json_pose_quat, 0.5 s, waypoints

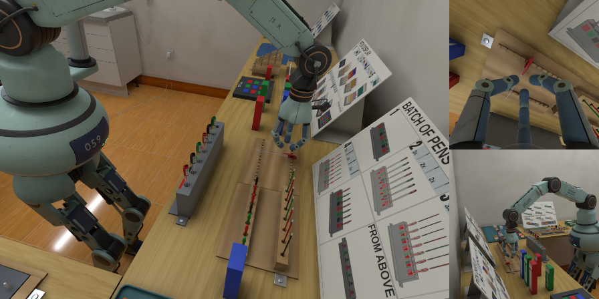R 617 147 850, 0 0 -100, -1 -100 0, 21, tips 0 -19 146, 16 9 146, -16 9 146. Base. Camera 548 -459 1270, -15 77 -62, 97 24 6
{"arm": {"position": [0.617, 0.147, 0.850], "rotation": [0.000, 1.000, -0.007, 0.001], "gripper": 0.021, "thumb": [0.000, -0.019, 0.146], "index": [0.016, 0.009, 0.146], "middle": [-0.016, 0.009, 0.146]}, "base": [0.000, 0.000, 0.000]}

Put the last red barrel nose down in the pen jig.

{"arm": {"position": [0.617, 0.145, 0.804], "gripper": 0.022, "index": [0.017, 0.009, 0.146], "middle": [-0.016, 0.010, 0.146]}}
